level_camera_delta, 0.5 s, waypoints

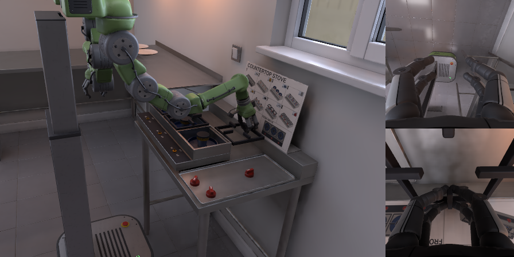R 304 631 1349, 32 93 16, -44 0 90, 0, tips 19 -8 145, 18 7 146, -18 10 145, -18 -9 145. L -513 608 1660, 0 100 0, 88 0 48, 60, tips 18 38 147, 18 -38 146, -18 -38 146, -18 38 146. Base. Camera 728, 2 43 90, 100 -5 0

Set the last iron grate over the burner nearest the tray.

R425436467498500502500t500524486i500466475m500465478r500535476 L500501501500500500501t500500500i500499501m500499501r500501501 B500500500
